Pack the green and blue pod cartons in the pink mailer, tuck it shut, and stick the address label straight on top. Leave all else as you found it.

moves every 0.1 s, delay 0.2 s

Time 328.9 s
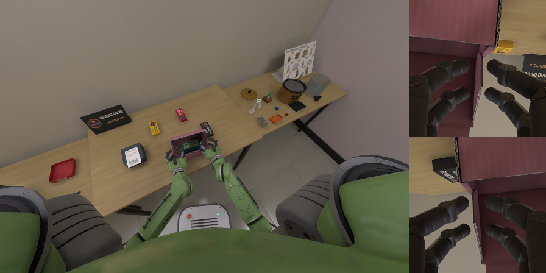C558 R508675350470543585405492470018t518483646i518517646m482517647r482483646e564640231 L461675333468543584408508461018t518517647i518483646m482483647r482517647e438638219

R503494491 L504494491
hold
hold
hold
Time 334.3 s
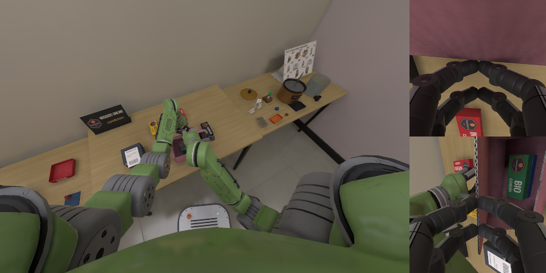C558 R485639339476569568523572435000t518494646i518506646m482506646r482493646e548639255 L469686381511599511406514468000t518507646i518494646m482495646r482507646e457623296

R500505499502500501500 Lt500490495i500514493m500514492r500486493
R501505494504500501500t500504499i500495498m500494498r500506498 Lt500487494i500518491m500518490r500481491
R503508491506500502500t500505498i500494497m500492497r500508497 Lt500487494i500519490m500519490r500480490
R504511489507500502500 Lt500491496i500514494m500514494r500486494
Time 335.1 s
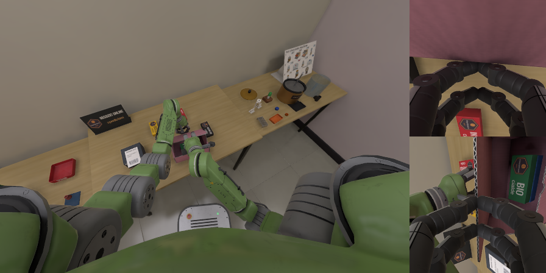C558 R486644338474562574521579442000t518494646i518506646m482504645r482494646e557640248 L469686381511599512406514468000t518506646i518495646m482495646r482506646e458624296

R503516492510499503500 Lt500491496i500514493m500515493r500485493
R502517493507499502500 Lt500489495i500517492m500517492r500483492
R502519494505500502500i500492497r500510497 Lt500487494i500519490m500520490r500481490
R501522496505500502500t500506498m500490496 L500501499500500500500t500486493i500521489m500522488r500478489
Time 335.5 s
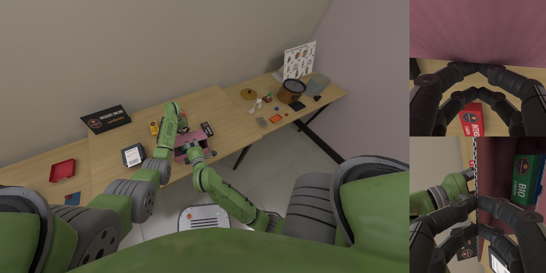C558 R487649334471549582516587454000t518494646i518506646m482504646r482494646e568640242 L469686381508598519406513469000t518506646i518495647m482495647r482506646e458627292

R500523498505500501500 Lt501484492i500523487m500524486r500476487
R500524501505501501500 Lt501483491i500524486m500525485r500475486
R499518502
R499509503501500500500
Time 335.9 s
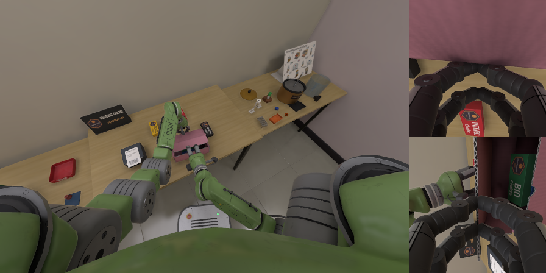C558 R488656331469540586513592462000t518496646i518505646m482505647r482495646e574639240 L469685382507598520406513469000t518505646i518495646m482496647r482506646e458627293

hold
Ri500492496r500509496
R500501500
R500508502502501500500 L500498497
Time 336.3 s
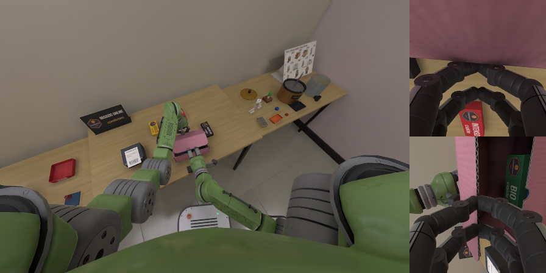C558 R488660331469538587513593465000t518496646i518505646m482505647r482496646e575639239 L469686381507598519406513469000t518505646i518495646m482496647r482506646e458627292

R499517503503501501500i500491496r500509496 L501495497
R498522506 L502488493
R497521508500500500500 L504482489t500484491
R496519510497500499500 L505479483
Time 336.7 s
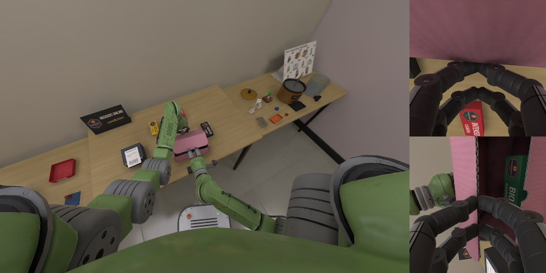C558 R488663332469535588512594467000t518495647i518507646m482505647r482496646e575639239 L469685381507598519406513469000t518505646i518495646m482496647r482506646e458627292

R496517510495500498500 L507479480
R496513511494500497500 L507478478498500499500
R496508511493500497500i500490496m500489495r500510496 L508477477496500498500
R496505512492501497500t500507496i500488495m500487494r500512495 L508475477494500498500
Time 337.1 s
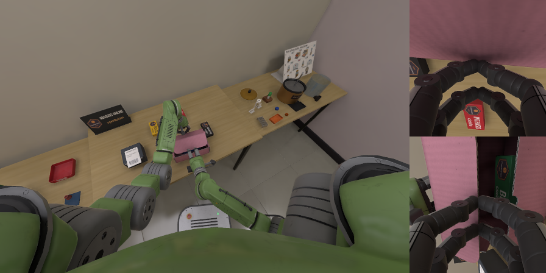C558 R486671335469538587513592464000t518495647i518507646m482505647r482495646e571640240 L471677375507598520406514469000t518505646i518495646m482496647r482506646e459629287

R496502511491500497500t500508496i500487494m500485493r500513494 L508475477493500498500
R497501508492500497500t500509495i500486493m500484492r500515493 L508478478493500498500
R497501505494500498500t500510495i500485492m500483491r500516492 L508483479493500498500
R498505502496500499500t500510495i500483492m500482490r500517492 L507494482494500498500
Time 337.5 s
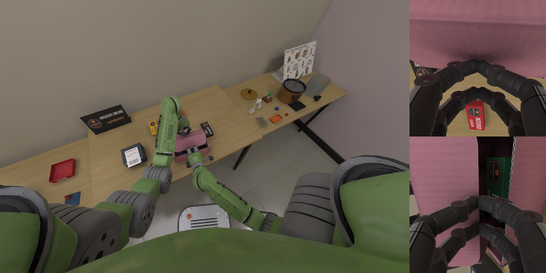C558 R485675340471549582516587454000t518495646i518506647m482506648r482495646e565641242 L474667366510599514406514468000t518505646i518495646m482496647r482506646e459630285

R500509499t500511495i500482491m500480490r500518491 L505504485495500498500
R501510497t500512494i500481490m500479489r500519490 L504512487
R501508496i500480490m500478488r500521489 L504514488
R500504496t500513493i500478488m500477487r500522488 L503515489
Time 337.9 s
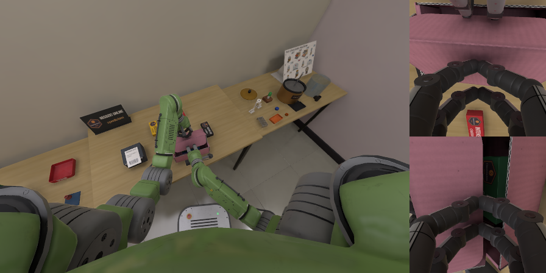C558 R485677341472555579518584448000t518496646i518507646m482506647r482495646e562642244 L477664359513599506407514467000t518505646i518495646m482496647r482506646e460629284

R501501496t500514493i500477488m500476486r500523488 L503516490
R502497493t500515492i500476487m500475485r500524487 L503517491
R504495488i500475486m500474484r500524486 L502517492
R505493484 L502517494
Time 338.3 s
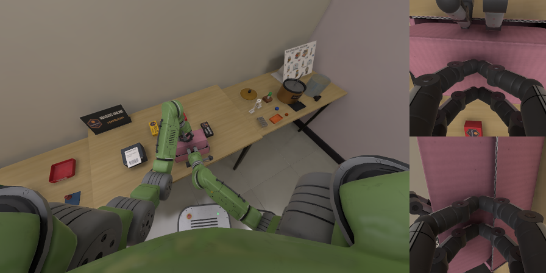C558 R485680340472555579518584448000t518497646i518507646m482506647r482496646e563642243 L478669355513599505407514467000t518505646i518495646m482496647r482506646e460632279

R507493480 L501516496
R507491479 L501516497
R507492479 L501517497
R506493481 L500517498
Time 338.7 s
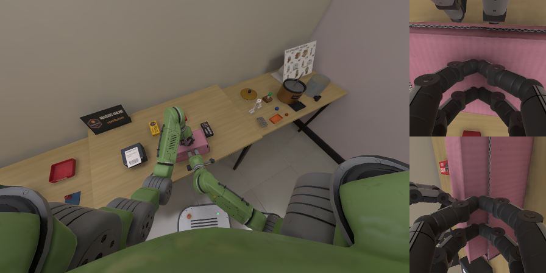C558 R487678335472555579518584448000t518496646i518506646m482506647r482496646e568641241 L479675353513599505407514467000t518505646i518495646m482496647r482506646e459634276

R505494483 L500515499t500489495i500517491m500518491r500482491
R503496489t500514492i500478488m500476486r500522487 L500510500t500497498i500507496m500508496r500493496
Rt500506496i500488494m500486493r500512494 Lt500495497i500510495m500510495r500490495
Rt500500499i500496498m500495497r500503498 Lt500488494i500518490m500519490r500482491
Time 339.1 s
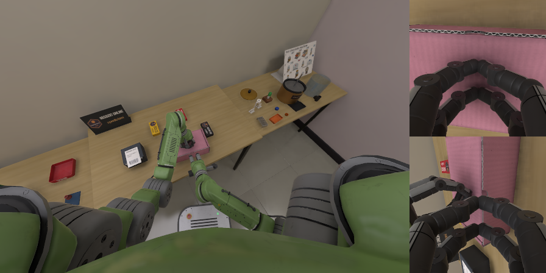C558 R489675327472555579518584449000t518496646i518506646m482506647r482496646e575639240 L479682352513599505407514467000t518505646i518495646m482496647r482506646e459636275

Ri500497498m500495497 Lt500484491i500524486m500525485r500476487
Rm500495497 Lt500483492i500524486
Rt500502499r500504498 Lm500525486
R502499501499500500500 L499500499500502500500t500486493i500522488m500523488r500478489
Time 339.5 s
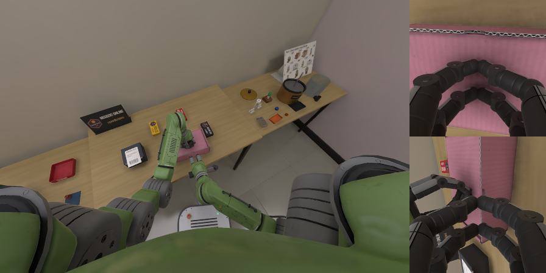C558 R490674325472555579518584449000t518494646i518507646m482507647r482494646e575639240 L479683353513599506407514467000t518505646i518495646m482495646r482506645e459636275

R506499505495501500500 L499492499504507501500t500496497i500510494m500510494r500490495
R512498511491503500500 L499484499509514502500t500510500i500492499m500492499r500508500
R516497514487504500500m500495498 L499482499515521504500t500517501i500483501m500483501r500516501
R519496516484505500500r500503499 L499485498518526506500m500484501r500516501
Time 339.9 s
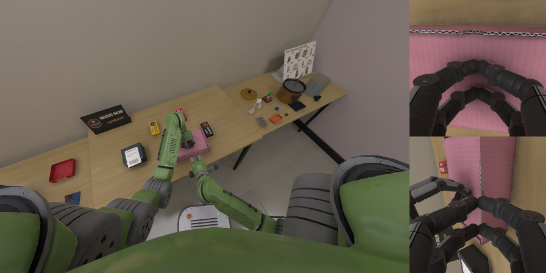C558 R491674326472557577518582446000t518494646i518507646m482507647r482494646e575638239 L479682352513599507405514471000t518506646i518495646m482495646r482506646e459636273

R520495517483506500500r500503499 L499490498519527508500i500489501
R521496518484506499500r500503498 L499493499520527510500
R521496519484506499500 L499496499520527511500
R521496520484506499500m500496497 L499496499520527513500
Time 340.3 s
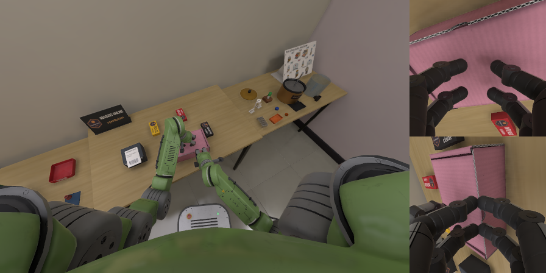C558 R499673333477572565513569429000t518494646i518507646m482507647r482494646e567639237 L478676353510596526401509507026t518522647i518479647m482480647r482521646e458639264

R521495520484506498500 L499497499519526515500
R521495519484506498500m500496498 L499498499519525517500
R520495518484507498500 L499498499519524518500
R520495518485507497500 L499497499519523520500
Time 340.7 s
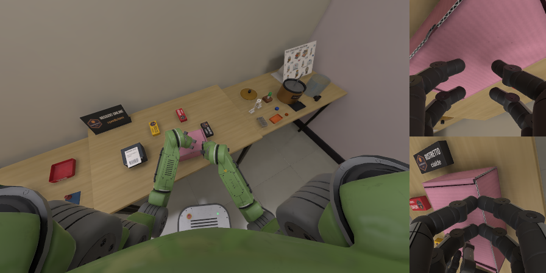C558 R508672341483585549508551414000t518494646i518507646m482507646r482494645e556640246 L478674353508587548411484544028t518522647i518478646m482478647r482523646e456641251

R520495519485507496500 L499497499519522521500
R521494519485507496500 L498495501519520522500
R520494519485508496500 L496492503518519523500
R520494518485508496500 L495490503518517525500
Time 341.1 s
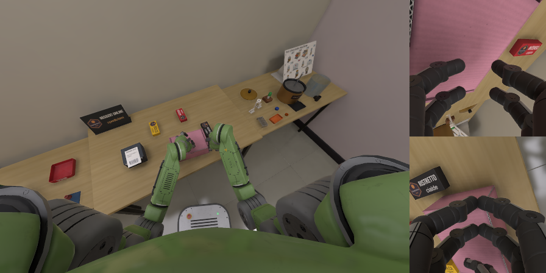C558 R516671348489595530501531405000t518494646i518507646m482507646r482494645e549639262 L478673354504574568439448560028t518522647i518478646m482478647r482523646e453642239

R519494517485507496500r500503499 L495491502517516525500
R517494514487506496500m500496498 L496494501515513523500
R512495511491505497500 L497497500512509519500
R508497507494503498500 L499498499508506513500
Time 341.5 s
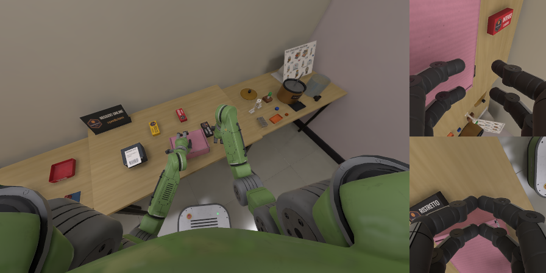C558 R525669355497599510492510401000t518494646i518507646m482507646r482494645e545632279 L476669356501556583478419555029t518522647i518478646m482478647r482523646e450642231

L499499499504503506500
hold
R500499499 L500499499
R500499499
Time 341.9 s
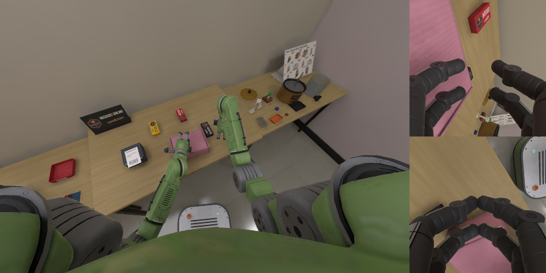C558 R529668359500600500487500401000t518494646i518507646m482507646r482494645e545628287 L475668356499546589500411546029t518522647i518478646m482478647r482523646e449641228

B500500502
B497502512
B493505527
B489508543
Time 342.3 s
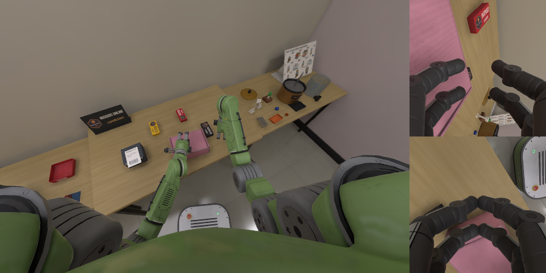C558 R529668359500600500487500401000t518494646i518507646m482507646r482494645e545628287 L475668356499545589500411545029t518522647i518478646m482478647r482523646e449641228

B486510556
B484511566
B482512572
B481513574
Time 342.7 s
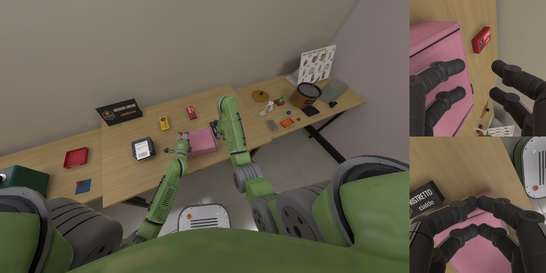C558 R528668358500600500487500401000t518494646i518507646m482507646r482494645e544628286 L474668356499546589500411546029t518522647i518478646m482478647r482523646e448641227

B482513572
B484511567
B486509557
B488508545
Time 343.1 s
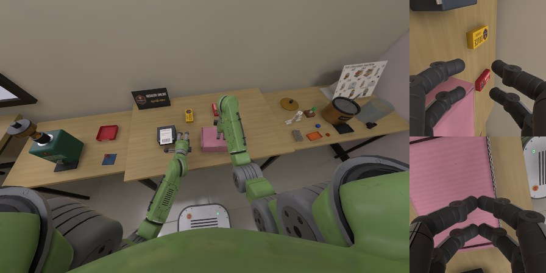C558 R529668359500600500487500401000t518494646i518507646m482507646r482494645e545628287 L475668356500545589500411545029t518522647i518478646m482478647r482523646e449641228

B492505530
B497502514
hold
hold
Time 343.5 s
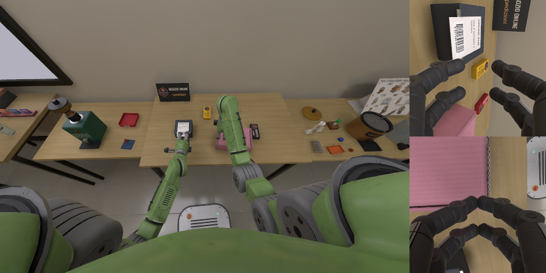C558 R529667359500600500487500401000t518494646i518507646m482507646r482494645e545628287 L475668357500545589500411545029t518522647i518478646m482478647r482523646e450641228

hold
hold
Rr500502499
hold
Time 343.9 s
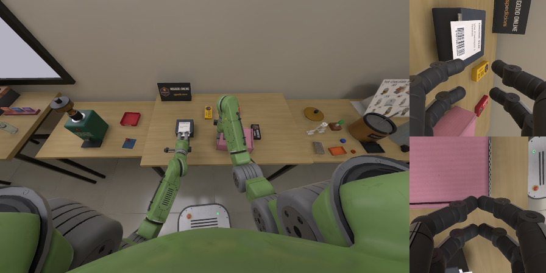C558 R528668359500600500487500401000t518494646i518507646m482507646r482494645e544628287 L475668356499545589500411545029t518522647i518478646m482478647r482523646e449641228

hold
Rr500503499
hold
hold
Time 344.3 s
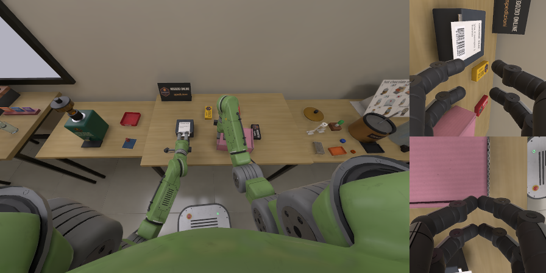C558 R529668359500600500487500401000t518494646i518507646m482507646r482494645e545628287 L475668356499545589500411545029t518522647i518478646m482478647r482523646e449641228

L497509501
L493519503
L490529505
L489533507
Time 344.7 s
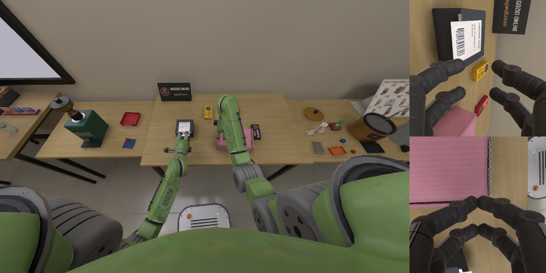C558 R529668359500600500487500401000t518494646i518507646m482507646r482494645e545628287 L474669356499545589500411545029t518522647i518478646m482478647r482523646e449641228

L491529506
L493521504500499500500
L497511502
hold
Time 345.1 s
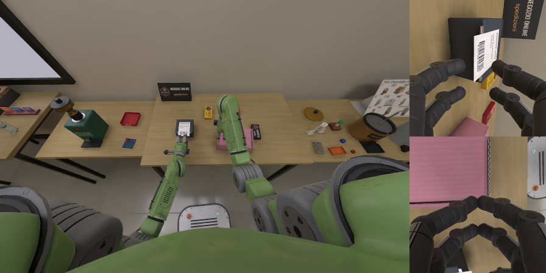C558 R529668359500600500487500401000t518494646i518507646m482507646r482494645e545628287 L470682359499545589500411545029t518522647i518478646m482478647r482523646e451642230

hold
hold
L500499499
hold
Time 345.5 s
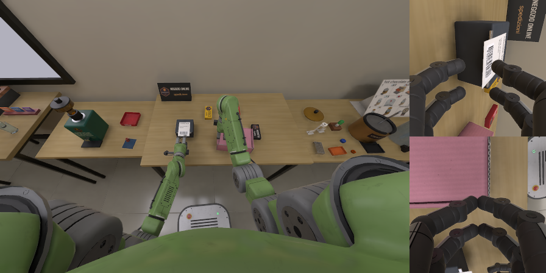C558 R529668359500600500487500401000t518494646i518507646m482507646r482494645e545628287 L469685360499545589499411545029t518522647i518478646m482478647r482523646e451642231

hold
L500499499
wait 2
L499502507t500495500i500504500m500505500r500495500
L499506514
L500506517t500498500i500501500m500501500r500498500
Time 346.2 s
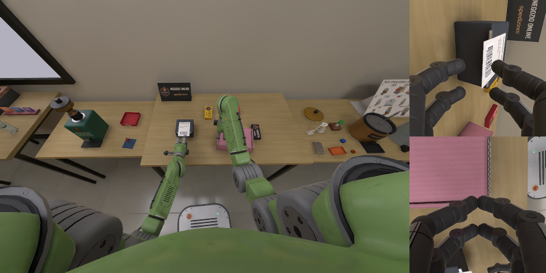C558 R529668359500600500487500401000t518494646i518507646m482507646r482494645e545628287 L469685360499545589500411545028t518522647i518478646m482478647r482522646e451642231

L500504514t500495498i500507498m500507498r500494498
L500501512t500499500i500502500m500501500r500499500
L500500511
L500499510r500501501
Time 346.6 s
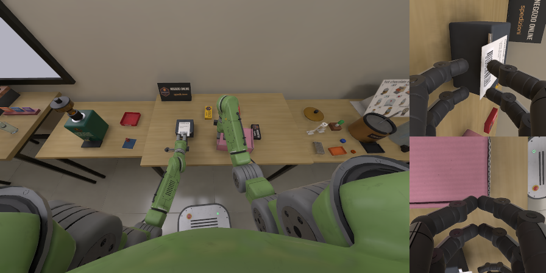C558 R529668359500600500487500401000t518494646i518507646m482507646r482494645e545628286 L469687367499545589499411545017t518516646i518483646m482484646r482517646e453643236

L500499509
L500499506
hold
hold
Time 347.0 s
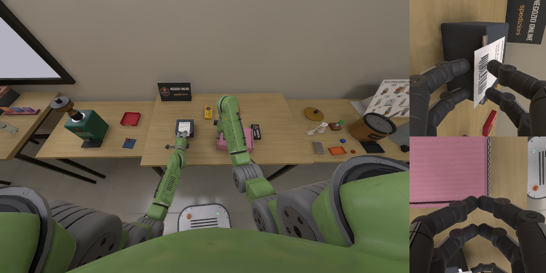C558 R529668359500600500487500401000t518494646i518507646m482507646r482494645e545628287 L469687371499545589499411545018t518517647i518483646m482483647r482517646e454643241

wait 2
Lt500497500i500502500m500503500r500497500
Rt500499499i500500499m500500499r500499499 Lt500494500i500504500m500505500r500495500
Rt500493500i500506500m500507500r500492500 Li500504500m500505500
Rt500490501i500510501m500512501r500488501 Lt500494500i500504500m500505500r500495500
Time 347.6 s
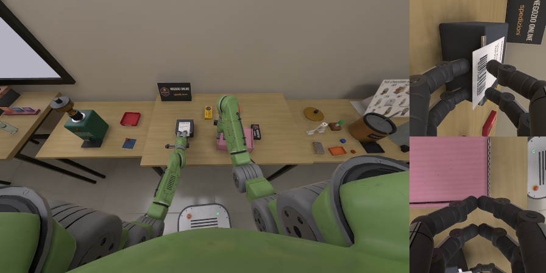C558 R529668359500600500487500401000t518494646i518507646m482507646r482494645e545628287 L469687372499545589499411545017t518517647i518483646m482483647r482517647e454643242

Rt500492501m500510501 Lt500494500i500504500m500505500r500495500
Ri500505501r500495501 Lt500494500i500504500m500505500r500495500
Ri500501500m500501500 Lt500495500i500504500m500505500r500495500
Rr500501500 Lt500499500i500505500m500505500r500495500
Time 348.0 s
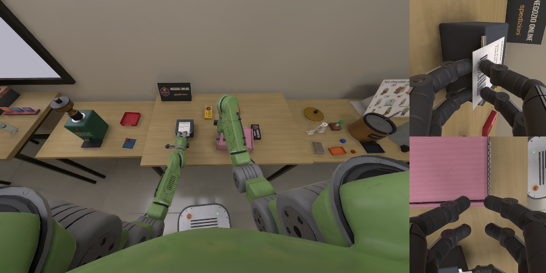C558 R529668359500600500487500401016t518484647i518516647m482517647r482483646e545628287 L469687372499545589499411545003t518508647i518489646m482490647r482510647e454643242

Rt500501500m500499500 Lt500497499i500501499m500503499r500498499
Lt501493497i500507497m500509496r500493497
Rm500499500r500501500 Lt501488494i500512494m500514492r500487493
Rm500499500 Lt500487493i500516492m500517491r500484492
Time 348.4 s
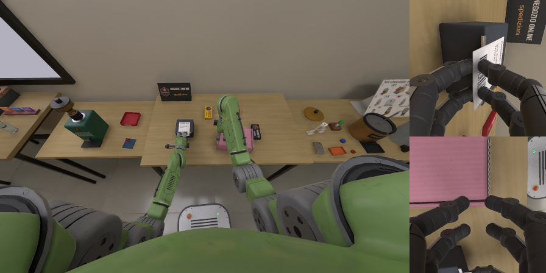C558 R529668359500600500487500401016t518484647i518516647m482517647r482483646e545628287 L469687372499545589500411545000t518507647i518491647m482492647r482508647e454643242

R500498499m500499500 L500499498
R497494502i500499500m500499500r500501500 L500491497i500514493r500486493
R495491504500501500500m500499500 L500482495
R496492503 L500472494
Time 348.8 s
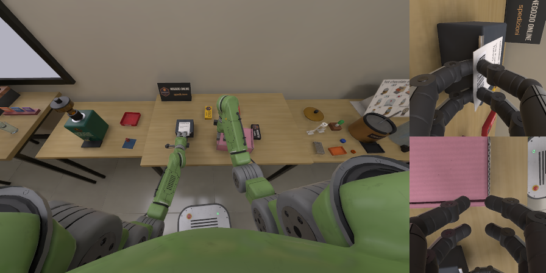C558 R529668359500600500487500401016t518485646i518516646m482516647r482484646e545628287 L469687372499545589500411545000t518505646i518492646m482493646r482506646e454643242

L501464494
L501462495
L500464495
L500471497
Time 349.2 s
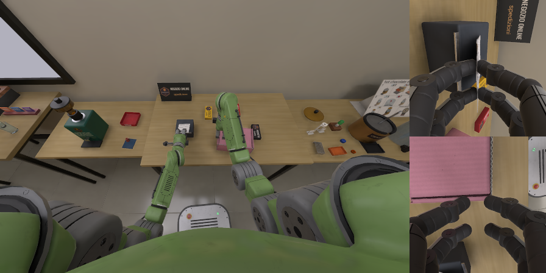C558 R527665360500600500486500401015t518485646i518515646m482515647r482485646e544626288 L469676370499545589500411545000t518504646i518493645m482495646r482506646e454643239

L500479498
L500489499
R500499499
hold
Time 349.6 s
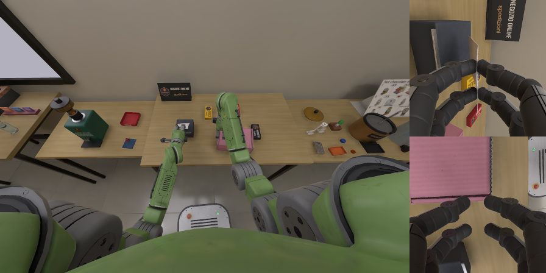C558 R527665360500600500486500401015t518485646i518515646m482515647r482485646e544626289 L469664369499545589499411545000t518504646i518493645m482495646r482506646e453642238

hold
Li500513494m500514493r500485492
hold
B500497500
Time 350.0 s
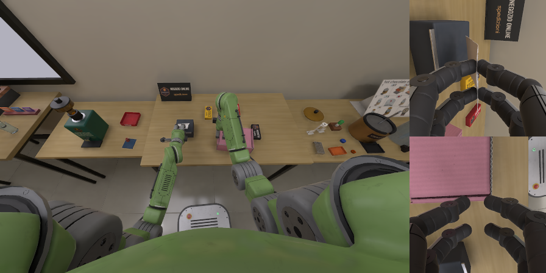C558 R527665360500600500486500401015t518485646i518515646m482515647r482485646e544626289 L469664369499545589499411545000t518504646i518493645m482495646r482506646e453642238

B502488500
B504475501
B506463501
B507452501
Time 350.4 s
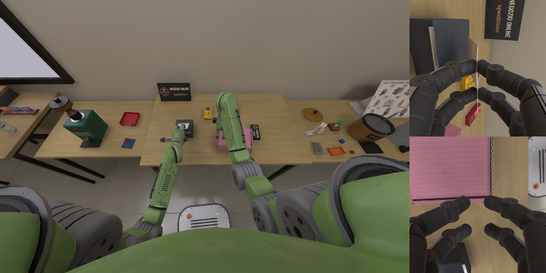C558 R528665360501600500486500401015t518485646i518515646m482515647r482485646e545626289 L470664369499545589499411545000t518504646i518493645m482495646r482506646e454642238

B508445501
B509441502
L500499498 B509441502
B509444502
